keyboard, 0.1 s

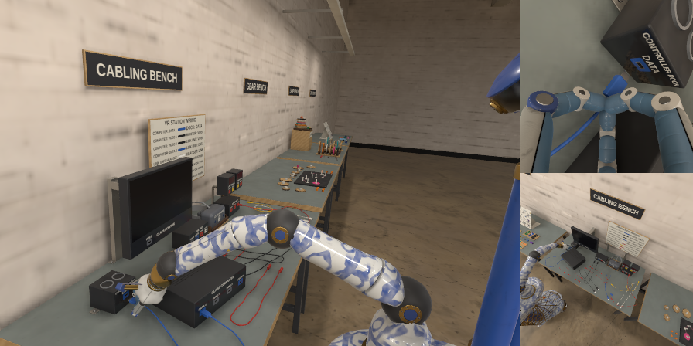R -342 660 866, -51 77 38, 17 -34 92, 0, tips 0 -9 133, 5 3 131, -7 6 134. Base. Camera 702, 1 24 97, 100 -6 0

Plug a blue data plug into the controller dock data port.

> a2 f1 w8 z12 thumb 0 1 -1 B 0 0 0.1
